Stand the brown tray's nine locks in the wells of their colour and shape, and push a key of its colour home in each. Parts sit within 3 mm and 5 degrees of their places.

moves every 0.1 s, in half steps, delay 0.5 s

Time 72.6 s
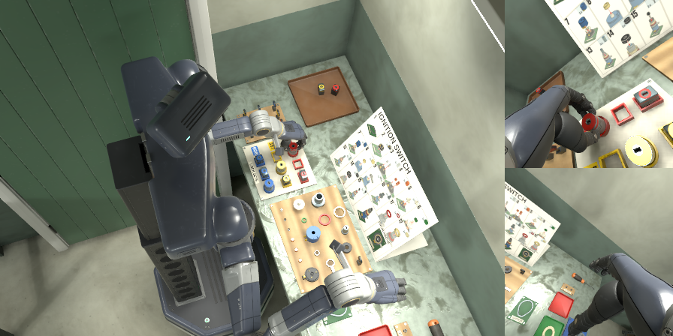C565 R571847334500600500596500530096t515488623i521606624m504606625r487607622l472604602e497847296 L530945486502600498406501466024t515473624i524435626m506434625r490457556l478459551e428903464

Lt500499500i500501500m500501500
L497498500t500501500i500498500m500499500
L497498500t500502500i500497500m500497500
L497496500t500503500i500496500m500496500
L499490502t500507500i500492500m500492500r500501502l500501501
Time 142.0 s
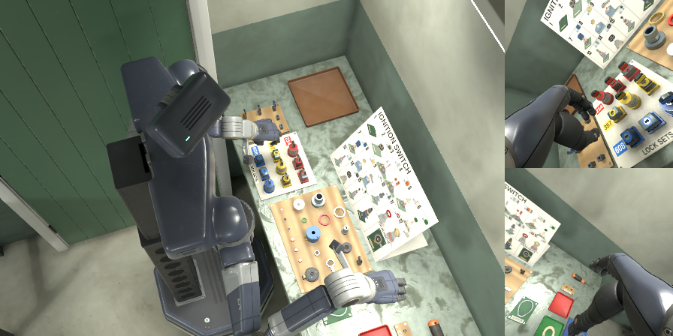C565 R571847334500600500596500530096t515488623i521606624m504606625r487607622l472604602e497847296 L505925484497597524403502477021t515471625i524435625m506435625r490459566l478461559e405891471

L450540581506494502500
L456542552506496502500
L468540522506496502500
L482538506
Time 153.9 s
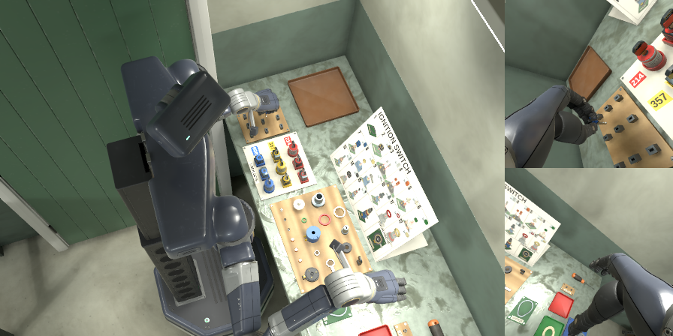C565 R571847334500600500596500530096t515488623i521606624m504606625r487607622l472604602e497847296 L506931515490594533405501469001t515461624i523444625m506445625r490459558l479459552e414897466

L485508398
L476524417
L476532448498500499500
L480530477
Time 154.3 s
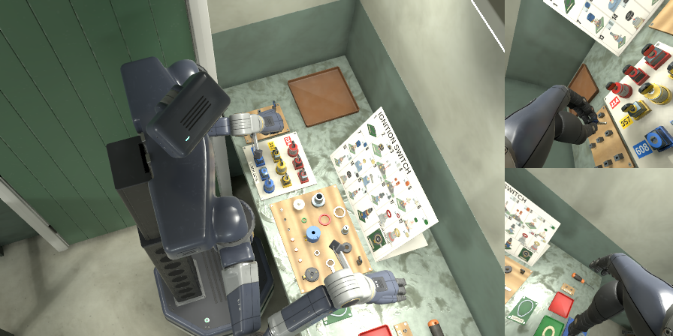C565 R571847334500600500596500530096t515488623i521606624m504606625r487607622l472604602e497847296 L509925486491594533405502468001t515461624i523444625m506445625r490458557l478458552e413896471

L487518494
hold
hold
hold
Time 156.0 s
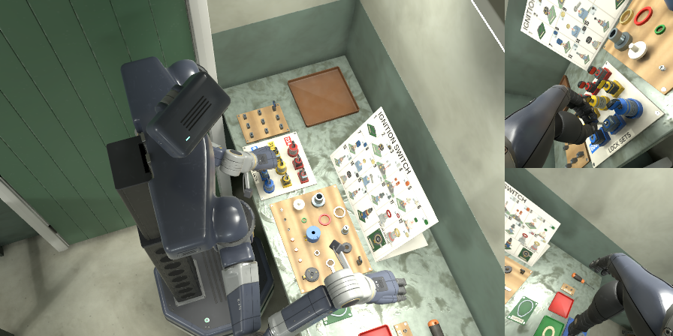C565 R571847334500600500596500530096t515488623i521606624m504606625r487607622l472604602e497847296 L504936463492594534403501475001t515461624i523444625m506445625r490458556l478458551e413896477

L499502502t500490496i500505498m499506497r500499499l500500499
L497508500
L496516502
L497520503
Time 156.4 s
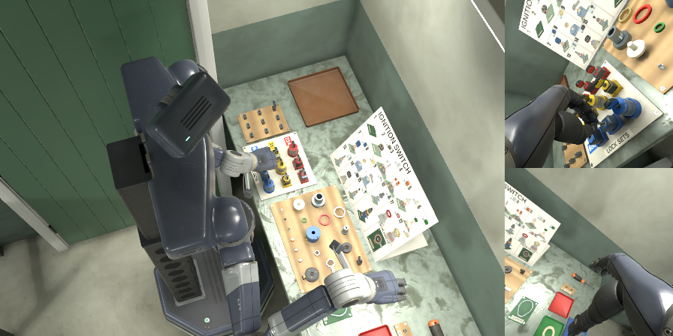C565 R571847334500600500596500530096t515488623i521606624m504606625r487607622l472604602e497847296 L504937463492594534403501475001t515461624i523444625m506445625r490458556l478458551e413896477

L499520502
L497516500
L499510502
L496504502
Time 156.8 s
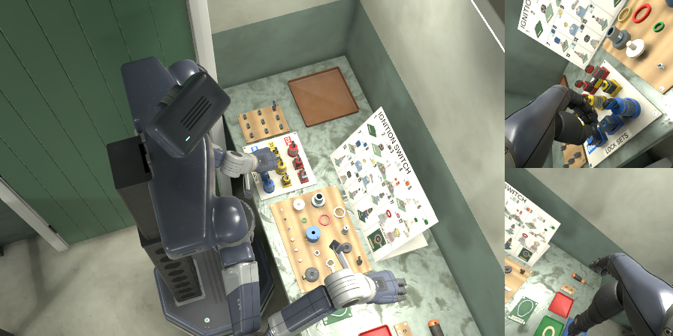C565 R571847334500600500596500530096t515488623i521606624m504606625r487607622l472604602e497847296 L504938463492594534403501475001t515461624i524445625m506445625r490457555l478458551e413896477

L496498502
hold
hold
hold
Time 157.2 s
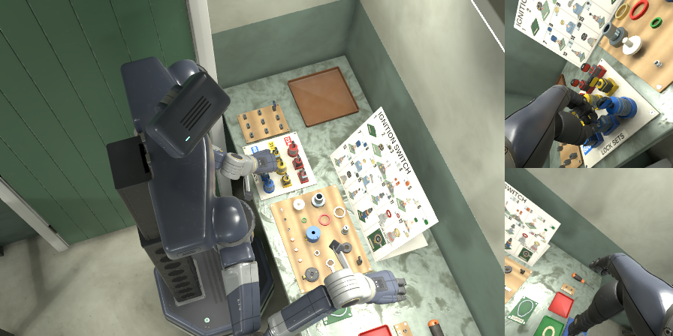C565 R571847334500600500596500530096t515488623i521606624m504606625r487607622l472604602e497847296 L504941463493594534403502475001t514461624i524445625m506446625r490457555l478458551e412895477

hold
L499498502t501494499i499502500m500503499
Lt500499500i500501500m500501500
L499498502t500501500i500499500m500499500
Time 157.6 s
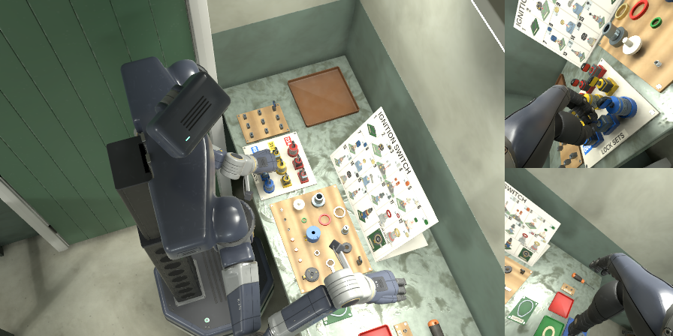C565 R571847334500600500596500530096t515488623i521606624m504606625r487607622l472604602e497847296 L504941463492594534403501475001t514461624i524445625m506445625r490457555l478458551e412895477

Lt500503499i500497499m500497499
L499496502t500504499i500496499m500496499
L497490503t500507500i500493500m500492500r500501502l500501501
L496476502r500502506l501502505
L499464502t500504501i500496501m500495501r500501504l501501504
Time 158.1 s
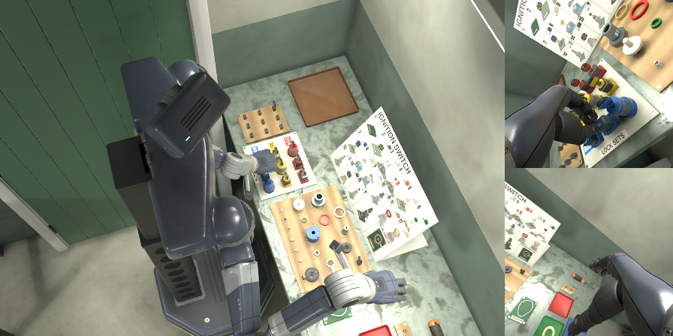C565 R571847334500600500596500530096t515488623i521606624m504606625r487607622l472604602e497847296 L504941463492594534403501475003t515462624i524444625m506445625r490457555l478458551e412895477

L507460501t500502500r500503504l501502504
L520460501497500500500r500501505l500501504
L549464510494500498500
L576472525493498496500r500499503l500499503
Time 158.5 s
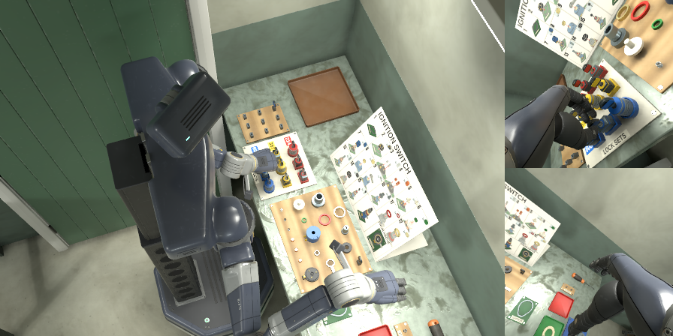C565 R571847334500600500596500530096t515488623i521606624m504606625r487607622l472604602e497847296 L504939463492594534403501475015t515468624i524438625m506438625r490458557l478459551e412895477

L588482554491498498500r500500502l501500502
L584488583489498498500
L569494604487498497500
L550502617488498495500
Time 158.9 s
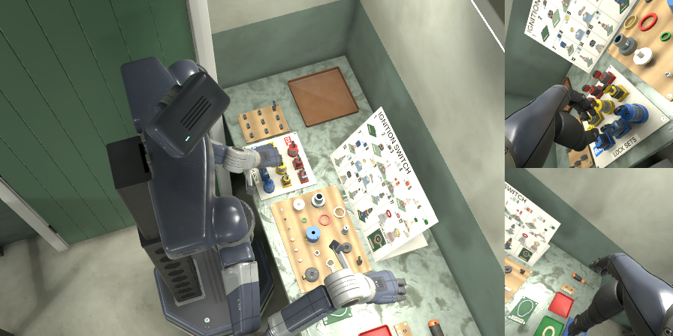C565 R571847334500600500596500530096t515488623i521606624m504606625r487607622l472604602e497847296 L507931463493594533403501475020t515471624i524436625m506435625r490460563l478461557e416897476

L530508625490498497500
L514512628490498497500
L497518629490498494500
L480520628490498494500
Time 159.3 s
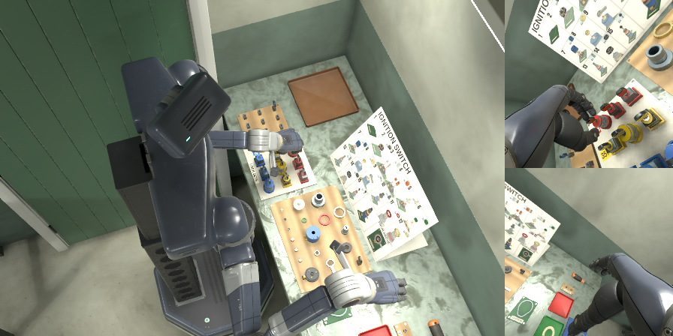C565 R571847334500600500596500530096t515488623i521606624m504606625r487607622l472604602e497847296 L528927479494597524404500474020t515471624i524436625m506435625r490460566l479461560e433904468

L458520620490498497500
L440520607490498497500
L425516581490498497500
L422516552490498497500
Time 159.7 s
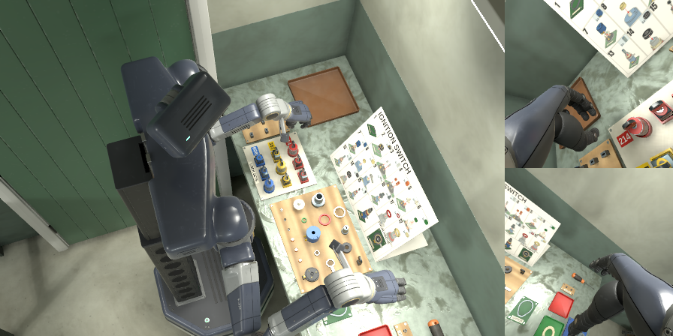C565 R571847334500600500596500530096t515488623i521606624m504606625r487607622l472604602e497847296 L533929503495598517404500472020t515471624i524436625m506435626r490460566l479461560e440906466

L443526527491498498500
L470538511491498498500
L489542504i500499500
L496538502497500500500
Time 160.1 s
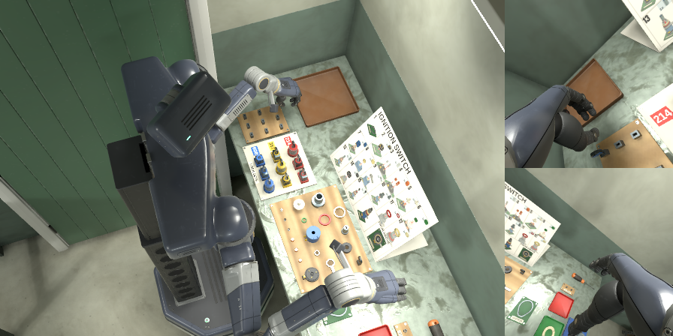C565 R571847334500600500596500530096t515488623i521606624m504606625r487607622l472604602e497847296 L523934528498600508404501470020t515471624i524436625m506435626r490460566l479461560e448906465

L498522499
L497508500
hold
hold
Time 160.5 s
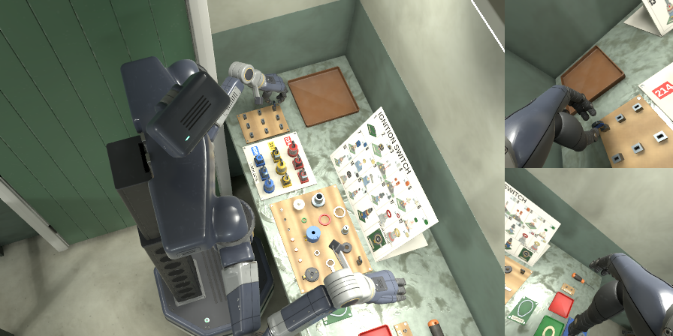C565 R571847334500600500596500530096t515488623i521606624m504606625r487607622l472604602e497847296 L513940533500600501405501469020t515471624i524436625m506435626r490460566l479461560e448906464

L500498500t500497501i500505500m501505500
Lt500496501
Lt500496500i499506500m500506500
Lt500494500i499506500m500506500
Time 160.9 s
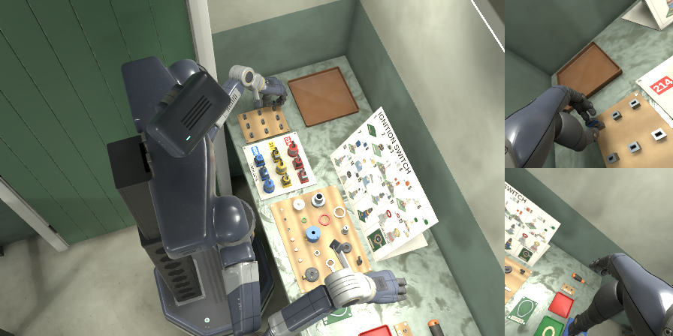C565 R571847334500600500596500530096t515488623i521606624m504606625r487607622l472604602e497847296 L513945532500600500405500469021t515471624i524435625m506435626r490460566l479461560e447906463

Lt500494500i500506500m500506500
Li500506500m500506500
Lt500494500i500506500m500505500
Lt501495498i499502499m500502498
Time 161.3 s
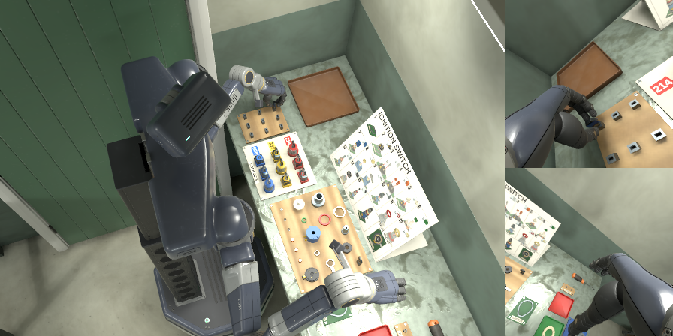C565 R571847334500600500596500530096t515488623i521606624m504606625r487607622l472604602e497847296 L513945532500600500405500469014t515468625i524439626m507440626r490460566l479461560e447906463

Lt501490496i499503498m499503497r500499498l500499498
Lt502486494i499504497m499505496r500500497l501500497
Lt501488495r500500497l501500497
Lt501489496i499506497r500500497l501500497
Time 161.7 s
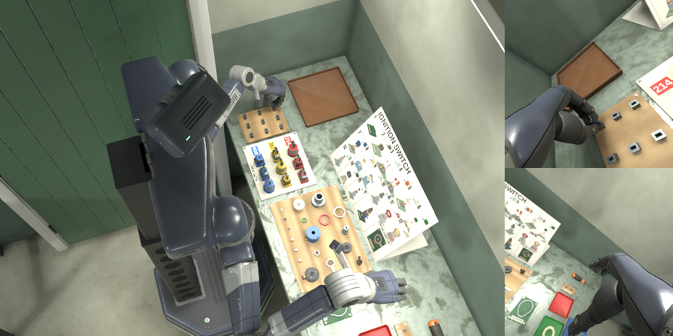C565 R571847334500600500596500530096t515488623i521606624m504606625r487607622l472604602e497847296 L513944532500600500405500469003t515464625i524446626m507446626r490460566l479461560e447906463

Li498506498r500500497
L499496502r500500497l500500498
L499482502r500500497l500500498
L500468500
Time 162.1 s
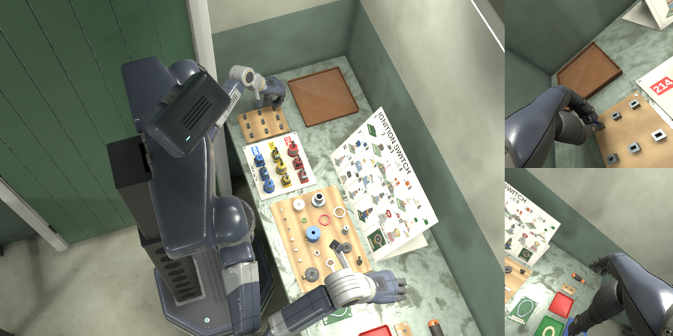C565 R571847334500600500596500530096t515488623i521606624m504606625r487607622l472604602e497847296 L513945532500600500405500469001t515461624i524445625m506446625r490460563l479461557e447906463

L512466492r500499497l500499498
L527468481
L536466452498498499500
L537460423r499499499l500499499
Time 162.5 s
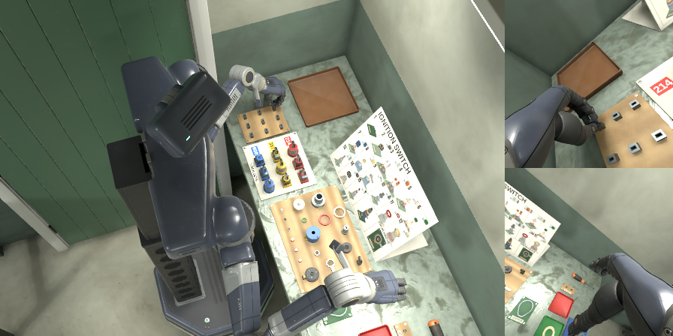C565 R571847334500600500596500530096t515488623i521606624m504606625r487607622l472604602e497847296 L513944532500600500405500469001t515462624i523445625m506446625r491460560l479461555e447906463

L521456402
L500456389501500498500
L481462384r500499499l500499499
L468468386500500497500
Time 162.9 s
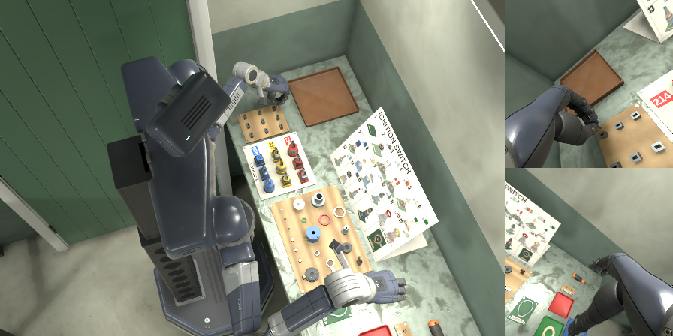C565 R571847334500600500596500530096t515488623i521606624m504606625r487607622l472604602e497847296 L518936529500600500405500469001t515462624i523445625m506446625r491459557l479460552e449906464

L452478393
L437492401498498499500
L426512426498498499500e378426483
L424526453
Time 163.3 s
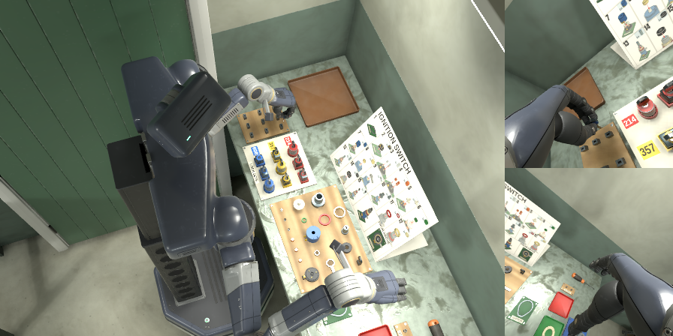C565 R571847334500600500596500530096t515488623i521606624m504606625r487607622l472604602e497847296 L521927507501600501405501468001t515462624i523445625m506446625r490458557l478459552e438905461

L439530479498500499500
L461526496
L480516504
hold
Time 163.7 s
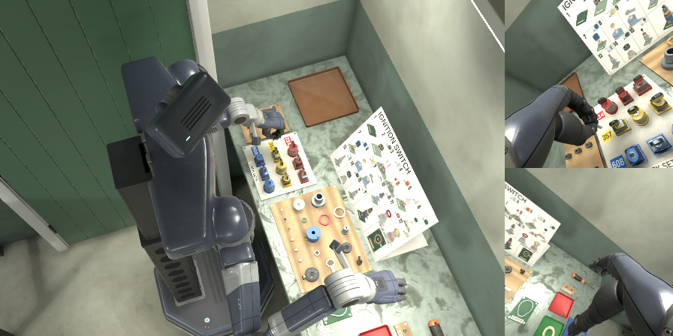C565 R571847334500600500596500530096t515488623i521606624m504606625r487607622l472604602e497847296 L510924484503600501406503467001t515462624i523445625m506446625r490458556l478458551e414896457

hold
hold
L501506493498502499500
L502510486500504497500
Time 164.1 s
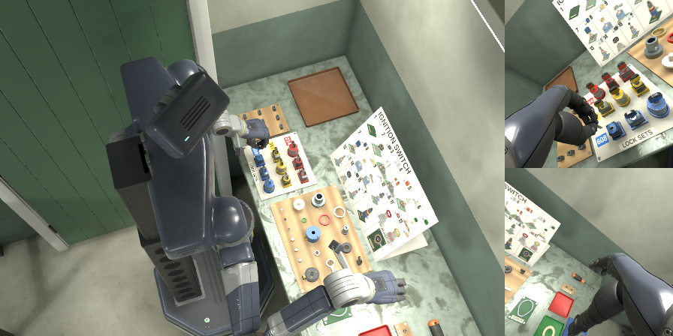C565 R571847334500600500596500530096t515488623i521606624m504606625r487607622l472604602e497847296 L499929479503600501406503467001t515462624i523445625m506446625r490458556l478458551e397881454

L502514486500504497500
L502518489498504499500
L500518494
L500514500
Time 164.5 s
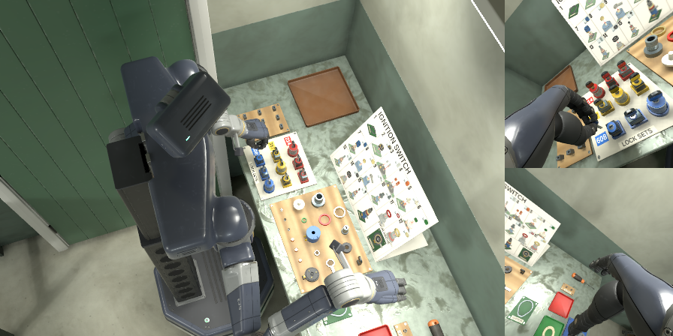C565 R571847334500600500596500530096t515488623i521606624m504606625r487607622l472604602e497847296 L499930479504600500405504468001t515462624i523445625m506446625r490458556l478458551e396881454

L499514502
L499514502t501490497r500499500
hold
hold
